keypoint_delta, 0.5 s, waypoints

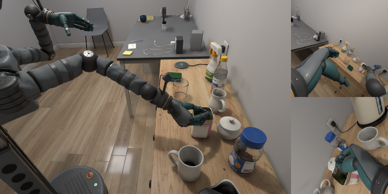R 187 451 467, 91 31 28, 18 30 -94, 0, tips 16 39 124, 23 51 126, 7 51 125, -10 43 56, -22 42 51. L -311 208 802, 67 49 -56, -67 6 -74, 96, tips 15 12 123, 21 -106 124, 4 -106 125, -13 -107 122, -28 -104 102. Camera 590, -4 61 79, 100 7 0

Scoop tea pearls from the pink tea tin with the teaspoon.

R500500499500500501500500501t503513495i498491497m499494497r500499500l500500500 L500500500
